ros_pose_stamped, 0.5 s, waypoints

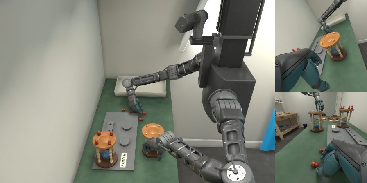R 439 -329 30, -55 8 -83, 16 99 0, 18, tips 15 24 124, 16 71 125, 6 43 74, -10 40 66. L 347 218 176, 0 -1 -100, -57 82 -1, 66, tips 15 -7 124, 21 -87 126, 4 -88 125, -12 -88 122. Base. Camera 373 1136 1184, 5 -83 -56, -100 -5 -1
right_pose: {position: {x: 0.4392, y: -0.3294, z: 0.0298}, orientation: {x: -0.076, y: -0.954, z: -0.021, w: 0.291}}
right_gripper: {position: 0.0184}
right_thumb: {thumb_x: 0.0153, thumb_y: 0.0236, thumb_z: 0.1242}
right_index: {index_x: 0.0156, index_y: 0.0706, index_z: 0.1253}
right_middle: {middle_x: 0.0060, middle_y: 0.0435, middle_z: 0.0740}
right_ring: {ring_x: -0.0098, ring_y: 0.0402, ring_z: 0.0661}
left_pose: {position: {x: 0.3472, y: 0.2182, z: 0.1762}, orientation: {x: 0.300, y: -0.954, z: 0.006, w: 0.001}}
left_gripper: {position: 0.0658}
left_thumb: {thumb_x: 0.0151, thumb_y: -0.0066, thumb_z: 0.1243}
left_index: {index_x: 0.0207, index_y: -0.0871, index_z: 0.1256}
left_middle: {middle_x: 0.0043, middle_y: -0.0876, middle_z: 0.1249}
left_ring: {ring_x: -0.0124, ring_y: -0.0878, ring_z: 0.1217}
base: {forward: 0.0000, left: 0.0000, turn_left: 0.000}

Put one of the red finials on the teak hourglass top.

right_pose: {position: {x: 0.4235, y: -0.3226, z: 0.0159}, orientation: {x: -0.046, y: -0.956, z: -0.013, w: 0.290}}
right_gripper: {position: 0.0183}
right_index: {index_x: 0.0155, index_y: 0.0707, index_z: 0.1253}
right_ring: {ring_x: -0.0101, ring_y: 0.0397, ring_z: 0.0658}
left_pose: {position: {x: 0.3472, y: 0.2182, z: 0.1762}, orientation: {x: 0.301, y: -0.954, z: 0.006, w: 0.001}}
left_gripper: {position: 0.0664}
left_thumb: {thumb_x: 0.0150, thumb_y: -0.0059, thumb_z: 0.1239}
left_index: {index_x: 0.0215, index_y: -0.0871, index_z: 0.1255}
left_middle: {middle_x: 0.0043, middle_y: -0.0878, middle_z: 0.1249}
left_ring: {ring_x: -0.0124, ring_y: -0.0876, ring_z: 0.1217}
